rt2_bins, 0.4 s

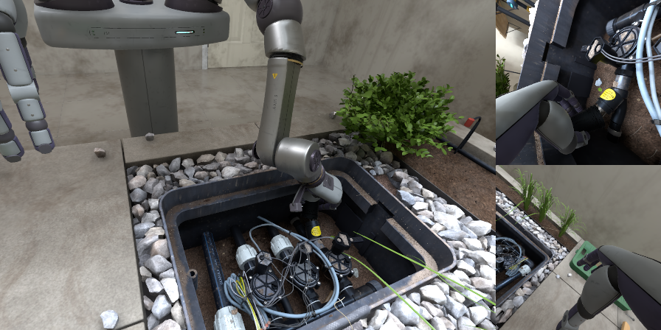R 557 -240 816, 0 0 -100, 100 0 0, 106, tips 16 -12 136, 28 115 137, 5 116 138, -18 116 134. L 559 279 443, -43 18 -88, -53 -84 9, 36, tips 15 -25 136, 25 -78 138, 5 -78 138, -14 -72 134. Camera 875 -184 967, -63 45 -63, 50 86 11

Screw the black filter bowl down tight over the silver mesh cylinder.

0 128 128 128 128 128 128 0 128 128 128 128 128 128 128 128 128 128 128 128 130 126 124 128 128 128 204 128 128 128 128 128 128 128 128 128 128 128 128
